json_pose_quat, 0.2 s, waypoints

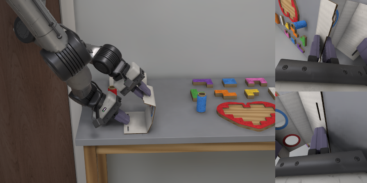R 314 102 15, 78 14 -61, -60 -11 -80, 0. L 381 113 111, 68 13 -72, -71 -13 -69, 11. Base. Camera 545 -1085 685, -14 89 -42, 99 15 -1
{"right": {"position": [0.314, 0.102, 0.015], "rotation": [0.340, -0.688, 0.575, -0.285], "gripper": 0.000}, "left": {"position": [0.381, 0.113, 0.111], "rotation": [0.288, -0.713, 0.593, -0.240], "gripper": 0.011}, "base": [0.000, 0.000, 0.000]}

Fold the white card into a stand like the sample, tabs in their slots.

{"right": {"position": [0.315, 0.100, 0.008], "rotation": [0.336, -0.690, 0.576, -0.282]}, "left": {"position": [0.379, 0.113, 0.097], "rotation": [0.274, -0.719, 0.597, -0.229], "gripper": 0.000}}
